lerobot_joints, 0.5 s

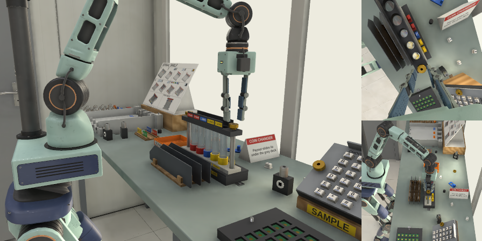R joints 18 20 -6 93 2 67 72, 481 -190 221, 0 0 -100, 99 -12 0, 35. Torso joints 355. Base. Camera -27 -887 383, 42 88 -21, 90 -43 0
{"j1.pos": 18.0, "j2.pos": 20.0, "j3.pos": -6.2, "j4.pos": 93.1, "j5.pos": 2.2, "j6.pos": 67.2, "j7.pos": 72.1, "grip.pos": 25, "t1.pos": 354.5, "forward.pos": 0.0, "left.pos": 0.0, "turn_left.pos": 0.0}

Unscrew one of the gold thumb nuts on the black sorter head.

{"j1.pos": 9.3, "j2.pos": 20.7, "j3.pos": -17.6, "j4.pos": 93.1, "j5.pos": 6.7, "j6.pos": 67.4, "j7.pos": 131.7, "grip.pos": 25, "t1.pos": 354.5, "forward.pos": -0.2, "left.pos": 0.0, "turn_left.pos": 0.0}
